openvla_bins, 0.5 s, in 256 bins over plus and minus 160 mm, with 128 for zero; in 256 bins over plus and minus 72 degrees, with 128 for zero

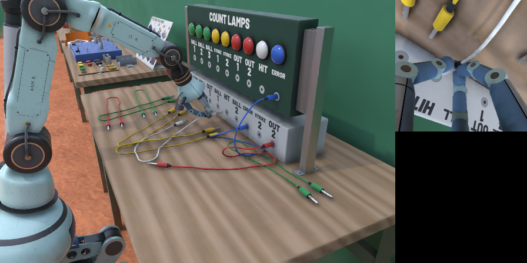R 27 -63 1111, 46 68 57, -54 -30 79, 3, tips 0 -19 144, 1 2 145, -8 1 148. Base. Camera 473, -3 -90 -43

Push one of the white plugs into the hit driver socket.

147 125 138 128 128 127 58 128 129 128 128 128 126 128 128 128 128 128 128
